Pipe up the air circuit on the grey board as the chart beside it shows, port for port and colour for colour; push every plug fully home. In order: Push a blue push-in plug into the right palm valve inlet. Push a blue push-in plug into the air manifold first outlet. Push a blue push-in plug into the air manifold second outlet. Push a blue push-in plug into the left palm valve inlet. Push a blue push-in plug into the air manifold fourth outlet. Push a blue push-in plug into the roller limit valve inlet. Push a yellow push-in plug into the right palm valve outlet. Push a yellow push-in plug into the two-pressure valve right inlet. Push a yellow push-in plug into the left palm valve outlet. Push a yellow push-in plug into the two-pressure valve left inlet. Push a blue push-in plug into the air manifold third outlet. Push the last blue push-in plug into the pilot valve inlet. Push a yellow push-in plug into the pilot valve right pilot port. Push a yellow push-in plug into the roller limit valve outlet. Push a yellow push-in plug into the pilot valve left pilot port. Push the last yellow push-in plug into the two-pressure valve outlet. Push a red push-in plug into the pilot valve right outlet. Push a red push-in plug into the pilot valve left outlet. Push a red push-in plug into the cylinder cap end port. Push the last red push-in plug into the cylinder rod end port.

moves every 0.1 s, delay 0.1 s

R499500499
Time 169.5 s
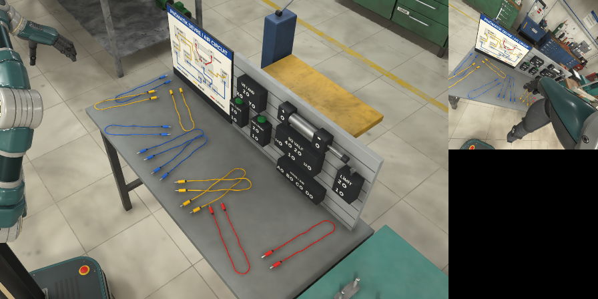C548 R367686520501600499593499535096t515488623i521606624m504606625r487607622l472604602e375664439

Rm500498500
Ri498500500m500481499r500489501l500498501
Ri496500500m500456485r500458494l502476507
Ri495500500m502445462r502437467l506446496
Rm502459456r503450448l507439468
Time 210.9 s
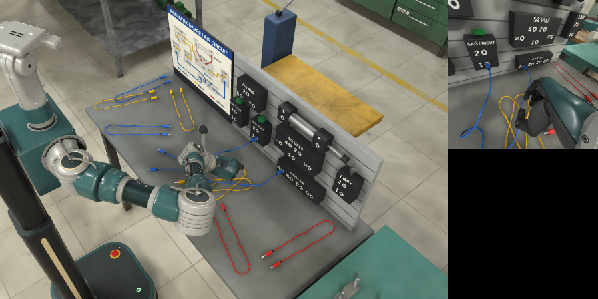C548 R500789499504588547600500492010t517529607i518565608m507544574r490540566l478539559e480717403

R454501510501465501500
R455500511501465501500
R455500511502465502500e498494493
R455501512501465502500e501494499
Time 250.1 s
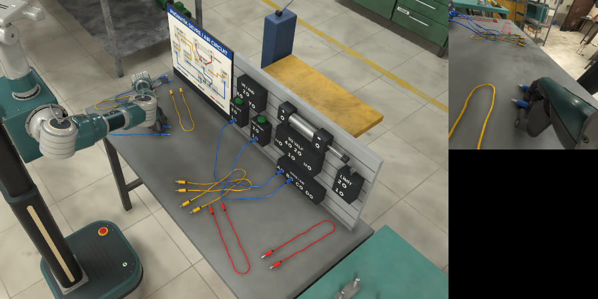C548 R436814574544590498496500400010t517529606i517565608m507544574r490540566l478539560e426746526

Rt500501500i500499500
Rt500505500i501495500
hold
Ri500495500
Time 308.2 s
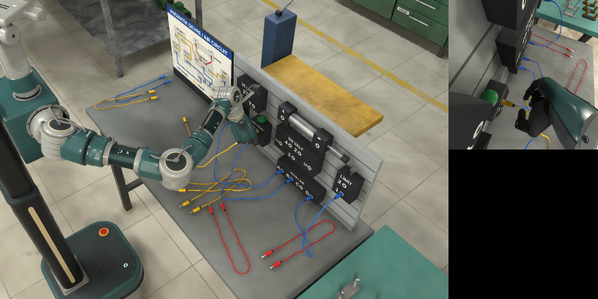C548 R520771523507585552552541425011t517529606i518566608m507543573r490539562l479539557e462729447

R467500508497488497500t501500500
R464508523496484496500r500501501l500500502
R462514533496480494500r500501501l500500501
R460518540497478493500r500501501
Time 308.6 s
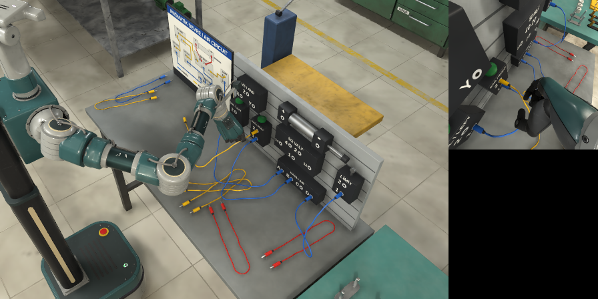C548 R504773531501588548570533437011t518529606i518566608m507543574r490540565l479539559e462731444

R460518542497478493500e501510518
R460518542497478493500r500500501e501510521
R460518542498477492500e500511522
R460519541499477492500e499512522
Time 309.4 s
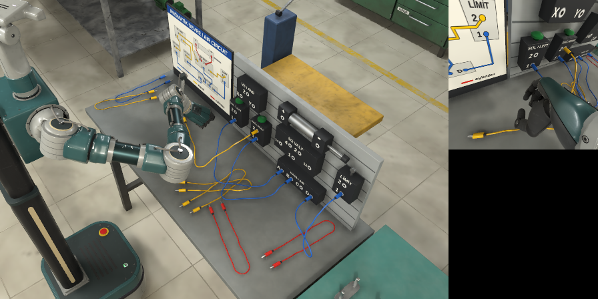C548 R473788563493590542599512490011t518529606i518566608m507543574r490540566l479539560e461739461

R463520538503479492500e494513523
R469523531503482494500e493513520
R476525525502486495500e493513516
R484527516501491497500e493513511
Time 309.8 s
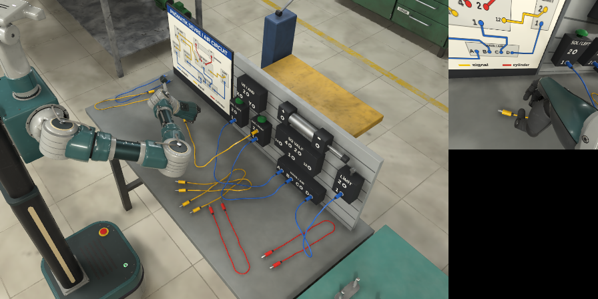C548 R459798578490590543598502518011t518529606i518566608m507543574r490540566l479539560e459745471

R490524509501495498500
R496517503
R498511501
R499505501
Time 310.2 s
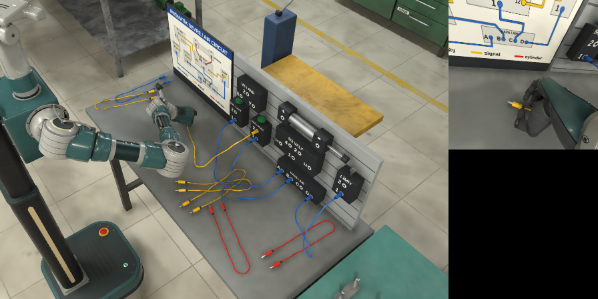C548 R456807581490590543597500525011t518529606i518566608m507543574r490540566l479539560e456750475

hold
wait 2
R499500500
R499501501
R499502502
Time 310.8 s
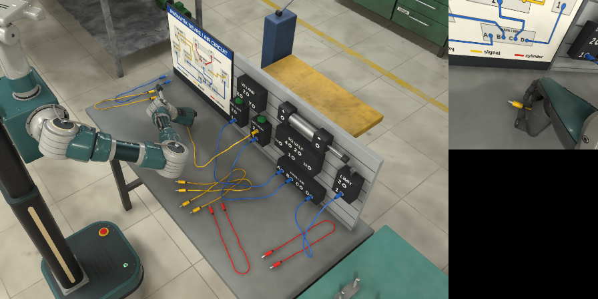C548 R456808582490590543597500524011t518529606i518566608m507543574r490540566l479539560e455751475

R500502504500499500500
R500503504
R500503504500499500500
R499504504
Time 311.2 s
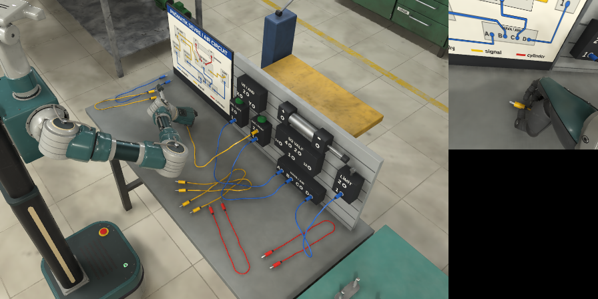C548 R456809583489590543597500525011t518529606i518566608m507543574r490540566l479539560e455751476

R499504503
R499505502
R499505500
R499505500
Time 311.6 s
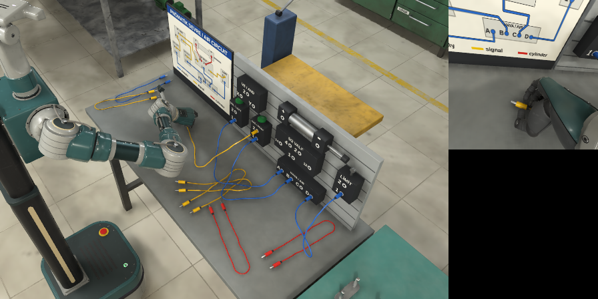C548 R456812584489590542597500526011t518529606i518566608m507543574r490540566l479539560e454753477

R499505500
R499505500
R499505500
R499506500
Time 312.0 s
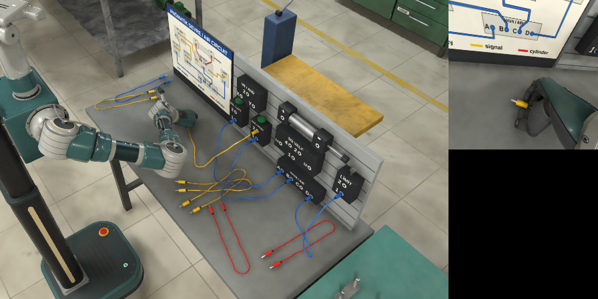C548 R456813584489590543597500526010t518529606i518566608m507543574r490540566l479539560e454753477

R498507500i500499500
R499499500
Rt499500501
hold
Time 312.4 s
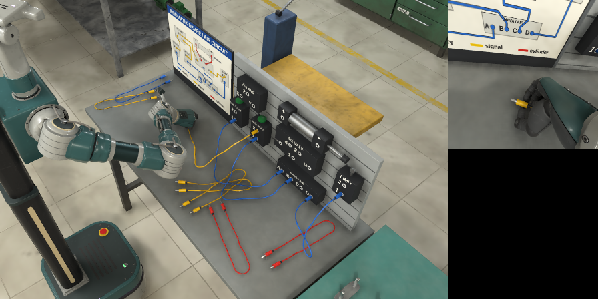C548 R456813584489590543597500526010t518529606i518565608m507543574r490540566l479539560e454754477

R498500500
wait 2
R498501500t500504500i500495500
hold
R499503500t500504500i501495500
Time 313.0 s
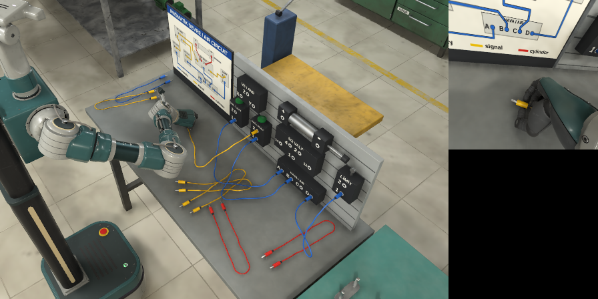C548 R456813584489590543597500526008t517530606i518564608m507543574r490540566l479539560e454754477

R499505500i501495500
R499506499t500502500i501495500
R499507499t499501500i499500500
Rt500500499i500499499r500500499
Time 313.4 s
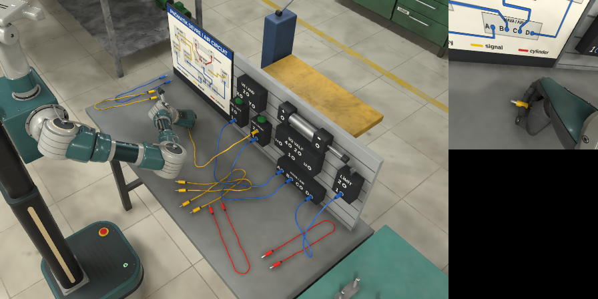C548 R456814584489590543597500526002t518534606i519557608m507543574r490540566l479539560e453754477

R498508499t500503498i501496498m500500497r500500497l500500498
R499508499t500505498i501494498l501500497
Rm500500497r500500497
Rt499505499i500494499m500500497r500500497l501501497
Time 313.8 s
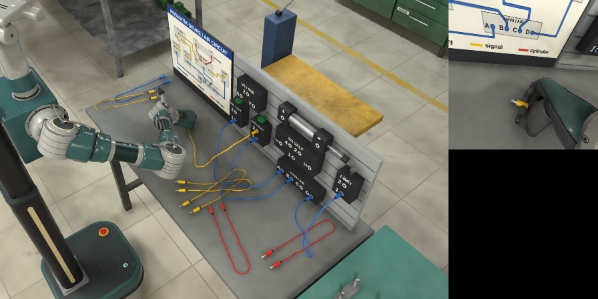C548 R456814584489590543597499526000t519535604i519557606m507544571r490540564l479539558e453754477

Rm500500497r500500497
hold
R498507499499500501500t500510496i502490496m500500497r500500497l500500498
R498505499t501516492i503485492m500500497l500500498
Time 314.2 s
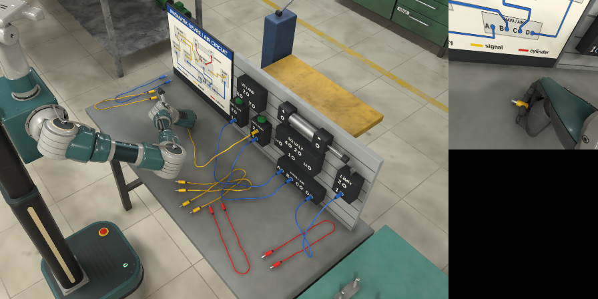C548 R456814584489590543597499526000t519535605i519556606m507544568r491540560l479540555e453754477

R498501499t501517491i503484491m500500497r500501498l500500498
R498494499t501518490i503483490m500501497r499501498l500501498
R500484497500501500500t501518489i503482489
R504472494500503500500t501517490i503483490r499501499
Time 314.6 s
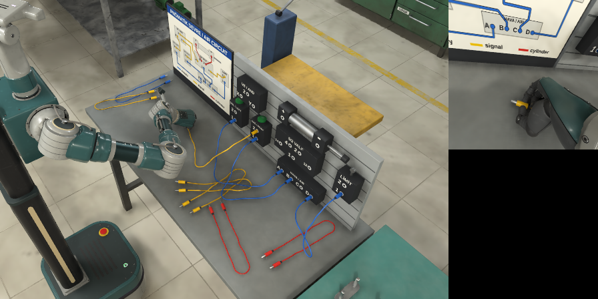C548 R456813584488590542597501526000t518535606i519556607m507544564r490541558l479540552e454754477

R508467488500506500500t501513493i503487493m500501498r500501499l500501499e509484492
R513465482500510500500t500509495i501492495r500501499e510482488
R519466475499514501500i502491495r500501499e509484485
R523467470499517501500t501512494i502489494r500502499e508486482
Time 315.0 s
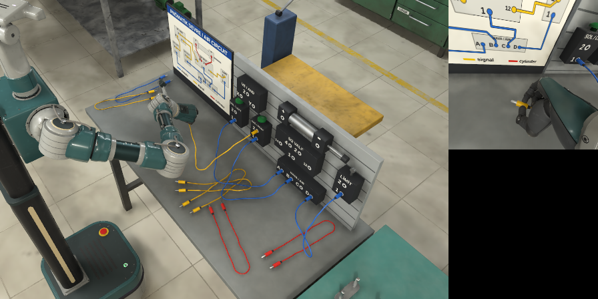C548 R460801579492590543598501517000t518535606i519556608m507545562r490541556l478542551e457748473

R525468466499519501500t502514492i503488492m500500501e508486480
R527468465499520501500t502516491i502486491e507485480
R527468465499520502500t502517489i502484489e506485481
R527468465500519502500t502519488i504483488e505485482
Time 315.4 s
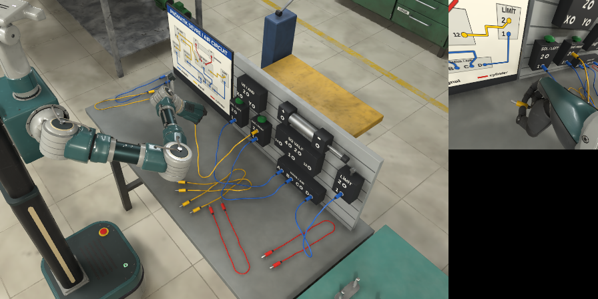C548 R471787565502590543600503491000t518535606i519556608m507545562r490543555l478542551e460742465

R526469465500519501500e504486482
R527468465499520501500e503487485
R526468465499520501500e503485486
R526469465500520501500e503484486
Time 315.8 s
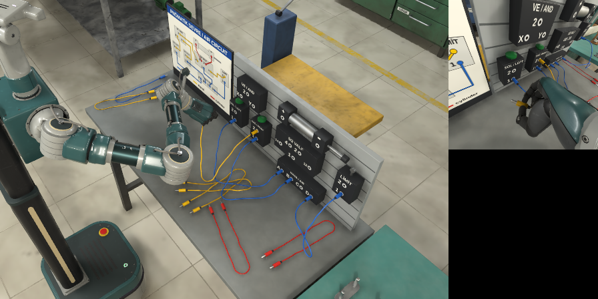C548 R485773549513590541592505460000t518535606i519556608m507545563r490543555l478542551e462735456

R527468466500520501500
R527468466500520501500
R527470468500519501500
R526474473500517501500t502517489i504484489
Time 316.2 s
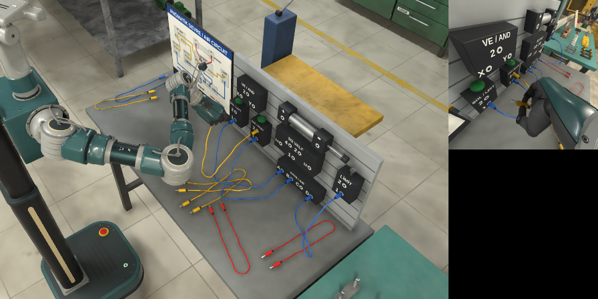C548 R497760534522590537576507436000t518535606i519556608m507545563r490543555l478542551e463729451

R526481482500514501500t502513492i503487492m500500499
R525489492500510500500t501508495i502492495l500501499
R523495502500506500500t501508496
R520501509500503500500e502496513
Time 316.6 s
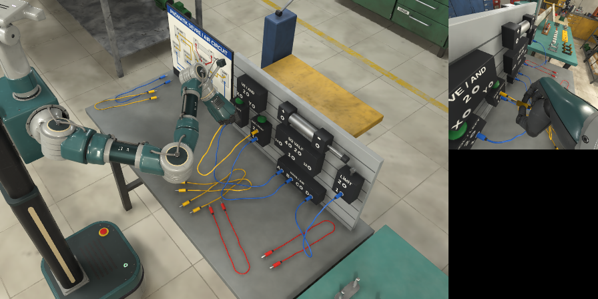C548 R507753527527590533564509424000t518535606i519556608m507545562r490543555l478542551e463727452

R515504511i501492496m500500501l500499501
R509503508t501511494i501490494
R504502505
Rt501509496i501492496
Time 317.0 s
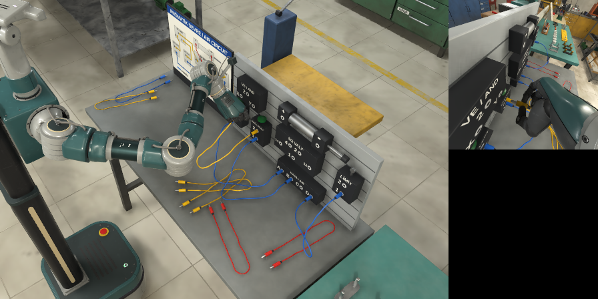C548 R514754531527591532562509422001t518535606i519556608m507545562r490543555l478542551e464726457

hold
hold
R499499500
hold
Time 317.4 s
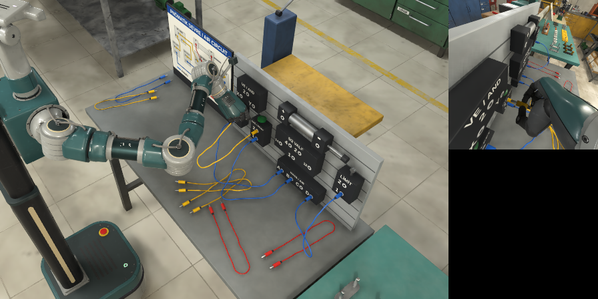C548 R515754531527591532562509422001t518535606i519556608m507545563r490543555l478542551e464726457

hold
hold
hold
hold
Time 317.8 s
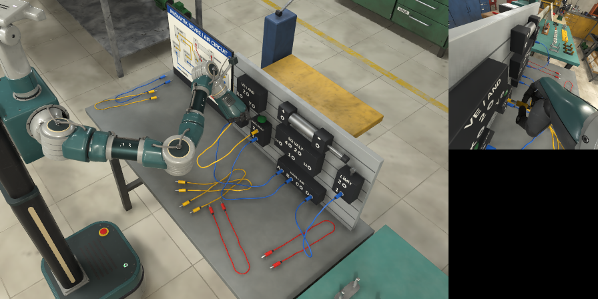C548 R515754531527591532562509422001t518535606i519556608m507545563r490543555l478542551e464726457

hold
R502497503499501500500
R506494506498503501500
R508493508498503502500
